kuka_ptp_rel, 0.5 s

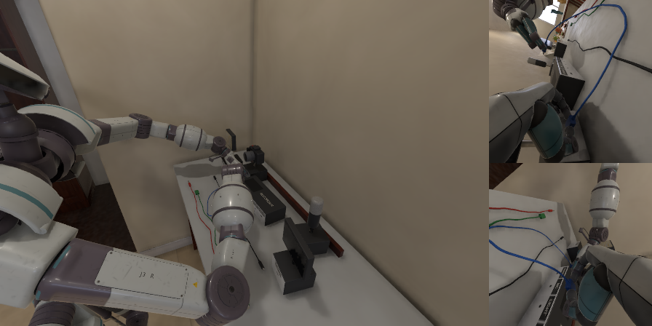R joints 65 16 -70 97 50 -50 -39, 663 236 136, 58 15 -80, -19 98 5, 6, tips 23 39 132, 28 75 135, 8 57 78. L joints 66 63 -78 74 142 -38 -129, 758 457 38, 62 -5 -78, -4 99 -9, 6, tips 23 -39 132, 28 -74 135, 9 -56 78. Torso joints 557. Base. Camera 362 -608 805, 30 81 -51, 94 -35 -1

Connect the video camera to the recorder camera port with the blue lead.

R: PTP_REL {A1 0.01, A2 -0.04, A3 -0.01, A4 -0.16, A5 0.11, A6 0.07, A7 -0.10}
R: GRIP(0.0)
L: PTP_REL {A1 0.25, A2 -1.35, A3 0.41, A4 -2.13, A5 -0.31, A6 -0.99, A7 -0.04}
L: GRIP(0.0)
SET_base({forward -0.3, left 0.0, turn_left 0.04})
